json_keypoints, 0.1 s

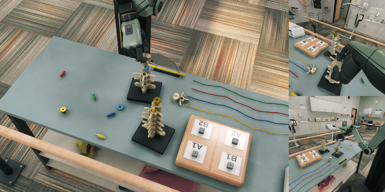R 338 -432 236, 38 18 -91, 50 -87 3, 13, tips 22 33 129, 23 77 131, 8 54 76, -14 52 68. Base. Camera 867 -1078 1097, -38 46 -81, 77 64 1
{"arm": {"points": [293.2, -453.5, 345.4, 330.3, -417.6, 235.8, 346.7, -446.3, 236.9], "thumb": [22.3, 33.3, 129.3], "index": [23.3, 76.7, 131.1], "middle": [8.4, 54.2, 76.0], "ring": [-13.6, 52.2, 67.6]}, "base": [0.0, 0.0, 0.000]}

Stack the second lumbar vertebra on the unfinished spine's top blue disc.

{"arm": {"points": [293.3, -454.1, 320.2, 333.4, -423.4, 210.9, 343.5, -440.6, 211.6], "thumb": [22.7, 43.8, 124.7], "index": [25.4, 64.6, 125.5], "middle": [8.4, 53.4, 76.7], "ring": [-13.6, 52.3, 67.6]}}
